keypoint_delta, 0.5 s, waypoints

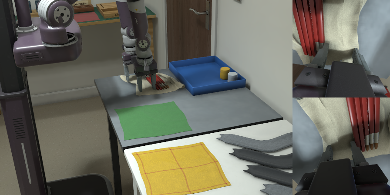R -32 750 1664, 2 100 9, 96 -4 26, 51. L -85 750 1786, 7 100 -5, -96 5 -26, 66. Base. Camera 766, -2 43 90, 100 5 0

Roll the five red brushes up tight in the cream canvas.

R494502499493500497509499501 L489502498494500497508499501
